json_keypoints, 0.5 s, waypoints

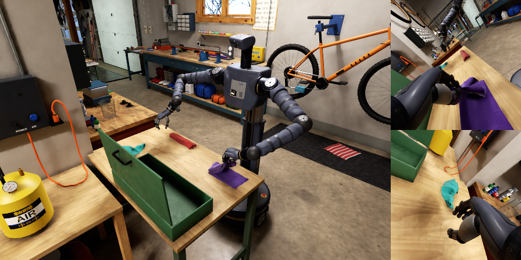R 519 -362 144, 11 -4 -99, 92 -38 11, 37, tips 15 21 124, 21 73 125, 4 73 125, -13 73 122, -27 76 109. L 465 230 114, 0 -38 -92, 0 92 -38, 0, tips 15 -47 122, 22 -56 126, 4 -53 125, -13 -49 122, -28 -51 109. Base. Camera 1371 953 926, -59 -66 -46, -74 68 -2
{"right": {"points": [506.7, -357.5, 263.1, 493.1, -351.1, 140.7, 545.7, -372.6, 147.1], "thumb": [15.1, 20.8, 124.3], "index": [21.1, 72.8, 125.4], "middle": [4.2, 73.1, 125.3], "ring": [-12.8, 73.4, 121.5], "little": [-27.2, 75.7, 109.5]}, "left": {"points": [464.8, 275.6, 224.9, 465.0, 239.0, 110.2, 465.0, 220.5, 117.9], "thumb": [15.1, -47.4, 121.5], "index": [22.2, -56.3, 125.9], "middle": [3.6, -52.8, 124.7], "ring": [-12.5, -48.9, 121.9], "little": [-27.7, -50.7, 109.2]}, "base": [0.0, 0.0, 0.000]}

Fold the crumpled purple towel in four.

{"right": {"points": [506.8, -357.7, 262.7, 493.0, -351.2, 140.3, 545.9, -372.8, 146.6], "thumb": [15.3, 21.4, 124.3], "index": [21.1, 72.9, 125.4], "middle": [4.2, 73.2, 125.3], "little": [-27.3, 75.0, 109.4]}, "left": {"points": [466.1, 320.0, 197.6, 466.7, 275.3, 85.7, 466.6, 257.5, 94.6], "thumb": [18.7, -68.9, 110.3], "index": [19.7, -37.5, 117.7], "middle": [5.0, -46.8, 121.2], "ring": [-12.6, -48.9, 121.9], "little": [-27.7, -50.7, 109.1]}}
